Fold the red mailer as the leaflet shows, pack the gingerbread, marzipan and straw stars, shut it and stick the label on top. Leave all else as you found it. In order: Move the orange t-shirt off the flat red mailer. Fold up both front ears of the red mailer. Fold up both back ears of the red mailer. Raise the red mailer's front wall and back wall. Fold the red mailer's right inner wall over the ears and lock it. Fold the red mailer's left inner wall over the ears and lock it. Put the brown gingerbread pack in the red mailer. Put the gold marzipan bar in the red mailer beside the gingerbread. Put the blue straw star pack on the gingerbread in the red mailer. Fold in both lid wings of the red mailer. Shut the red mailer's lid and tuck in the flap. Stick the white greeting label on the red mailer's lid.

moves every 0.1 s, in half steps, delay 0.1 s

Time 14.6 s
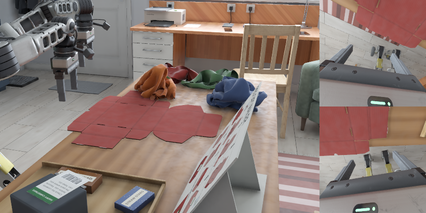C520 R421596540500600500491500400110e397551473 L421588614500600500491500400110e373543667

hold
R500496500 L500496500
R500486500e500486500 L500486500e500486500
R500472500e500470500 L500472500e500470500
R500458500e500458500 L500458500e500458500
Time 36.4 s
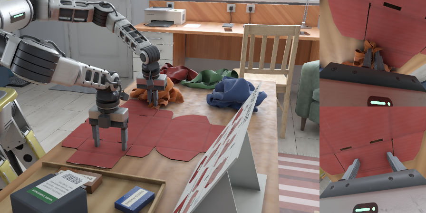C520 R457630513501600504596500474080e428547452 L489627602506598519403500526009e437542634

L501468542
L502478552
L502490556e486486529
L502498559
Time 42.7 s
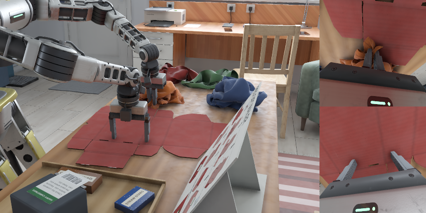C520 R471630528502600508598500481100e435550467 L488627605506599516405501533008e436541638

hold
L508500524
hold
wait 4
L503500502
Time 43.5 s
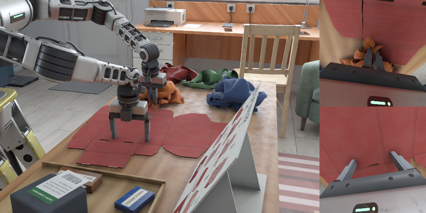C520 R471630529502600509598500481100e435550466 L488627606506599516405501533008e436541639

L504500483
L509500482
L516500487
L521500490
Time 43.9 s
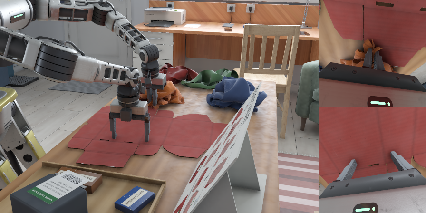C520 R471630529502600508598500480100e435550467 L488627604506598518405500531008e437541636

L524500492
L527500491
L526500493
L528500494
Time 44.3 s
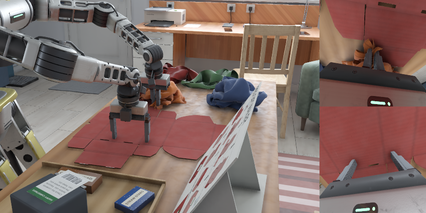C520 R472630528502600508598500478100e435550466 L492627603506598519405499532008e438543633

L525500495
L518500498
hold
hold
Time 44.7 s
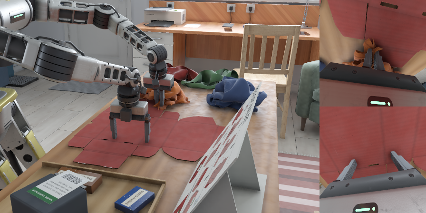C520 R472630528502600508597500478100e435550466 L495627602505598519405499532008e439544630

hold
R496498502e504492505
R502472516500494500479e507480507 L509500501498500499500
R511460553515498495500e508486513 L504500501491498503500
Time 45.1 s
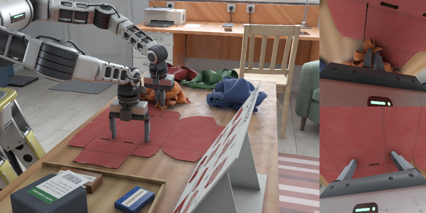C520 R471629528501600507598501479100e435550467 L496627602506598519405500532008e439544630

R513466585526502493460e507502522 L500500500482496505500
R513484604532502492460e508516532 L497502501477498506500
R515496608533502490460 L497502501476498508500
R515500608534504491460 L499502502476498508500
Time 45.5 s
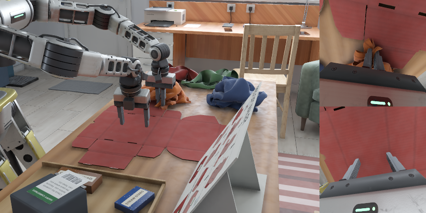C520 R474623547506597525598500478062e437549471 L496627602502600505405500531008e438545632

R512498609534504491460 L498502499476496508500
R514498610534504491461 L498502499476496508500
R515500608534504491500e499532552 L497502501476498508500
R517504605534504491500 L497504501476498508500
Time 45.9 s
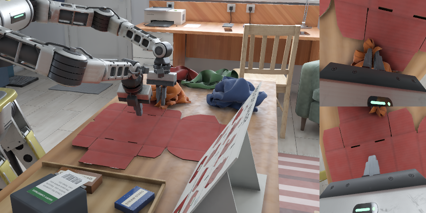C520 R477623570513587548597500475000e437557480 L496627602497599488404500528008e436548636

R520508601532504492500 L497504501476498508500
R522514591520504494500 L497504501
R521516578509502497500
R517514561
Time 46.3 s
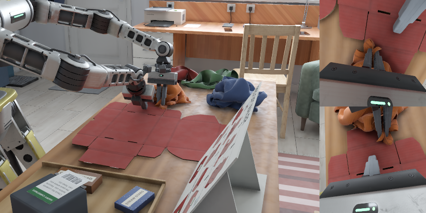C520 R481625590517576563596501473000e436564494 L496627602494597476404501528008e435550637

R514512545
R510518525
R503528509
R500532500
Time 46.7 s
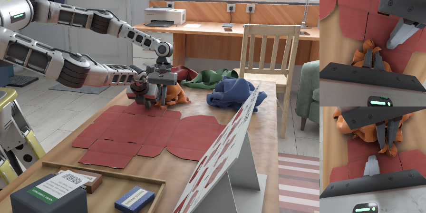C520 R484627599518575563596500473000e433566507 L496628602494597476404501528008e435550637

R499534497 L499498497
R499532497 L500492500
L498488499
L498484499498500503500
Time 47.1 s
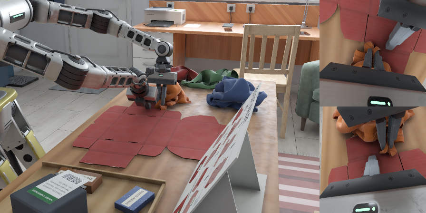C520 R484628599518574565596500473000e432568508 L496627602494597476404501527008e435550637

R499532494 L500482500
L500478500
L501474498
L501474498
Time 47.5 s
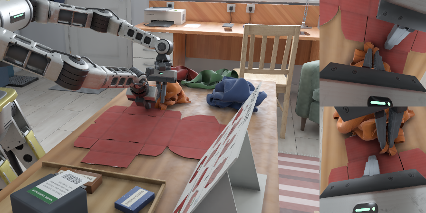C520 R484628599518574565596500473000e432568508 L495624602493597476404500527007e435549638

L503476499
L504480501
hold
hold
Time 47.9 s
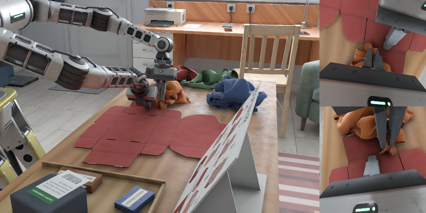C520 R484628600518574565596500473000e432568508 L495622602493597476404500527007e434548639

hold
R499534490
hold
hold
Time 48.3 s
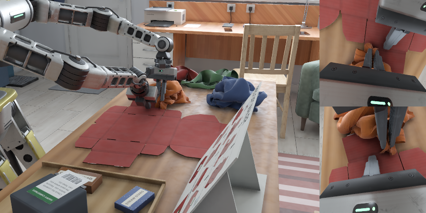C520 R484628600518574565596500473000e432568508 L495622602493597476404500527007e434548639

hold
hold
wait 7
L502502501e500494500
R499534490493500503530 L502514501
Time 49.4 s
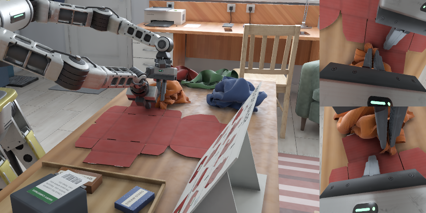C520 R484628600518573565596500473000e432568508 L495622602493597476404500527007e434548639

L502520504
R498532492494502501540 L501526503
R504538486493502503533 L499524504
R512540482 L497522505
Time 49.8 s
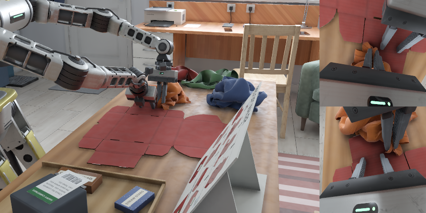C520 R482628601518573566597500474050e432568509 L497625601495597474404502527007e435549637

R502504501499500502500 L503500502500500500500
hold
hold
hold
